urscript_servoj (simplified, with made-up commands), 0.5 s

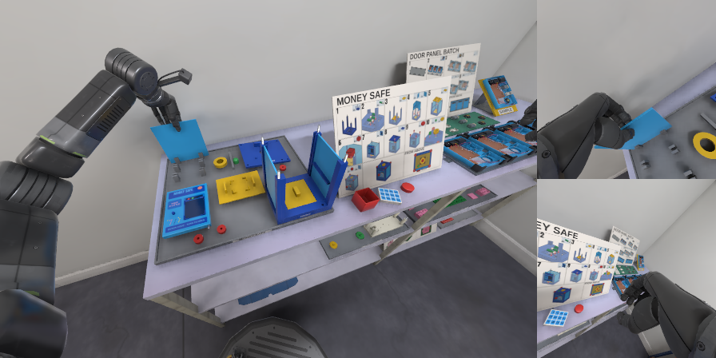R joints 131 69 -87 116 67 -92 61, 498 -351 304, 25 -9 -96, 91 -33 26, 20, tips 15 29 124, 21 64 125, 4 64 125, -13 65 121, -28 67 109. L joints 89 55 -57 80 51 -87 45, 628 434 160, 2 1 -100, -88 -47 -2, 0, tips 15 -38 124, 21 -52 125, 4 -52 125, -12 -52 122, -27 -52 109. Torso joints 189. Base. Head 12 38. Camera 155 18 471, 67 16 -73, 20 -98 -3
right: servoj([2.2823, 1.1970, -1.5109, 2.0209, 1.1734, -1.6111, 1.0680])
right: rq_move(202)
right: set_thumb([0.015, 0.029, 0.124])
right: set_index([0.021, 0.064, 0.125])
right: set_middle([0.004, 0.064, 0.125])
right: set_ring([-0.013, 0.065, 0.121])
right: set_little([-0.028, 0.067, 0.109])
left: servoj([1.5604, 0.9551, -1.0015, 1.3963, 0.8983, -1.5107, 0.7788])
left: rq_move(255)
left: set_thumb([0.015, -0.038, 0.124])
left: set_index([0.021, -0.052, 0.125])
left: set_middle([0.004, -0.052, 0.125])
left: set_ring([-0.012, -0.052, 0.122])
left: set_little([-0.027, -0.052, 0.109])
set_torso([0.189])
set_base([0.000, 0.000, 0.0000])
set_head([0.2018, 0.6628])

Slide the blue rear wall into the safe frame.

right: rq_move(203)
right: set_middle([0.004, 0.063, 0.125])
right: set_little([-0.028, 0.066, 0.110])
left: servoj([1.6643, 0.9106, -0.9750, 1.3352, 0.8994, -1.6066, 0.7256])
left: rq_move(254)
left: set_thumb([0.017, -0.055, 0.118])
left: set_index([0.021, -0.046, 0.122])
left: set_middle([0.004, -0.047, 0.123])
left: set_ring([-0.012, -0.048, 0.121])
left: set_little([-0.027, -0.051, 0.109])
set_base([0.000, 0.000, -0.0002])
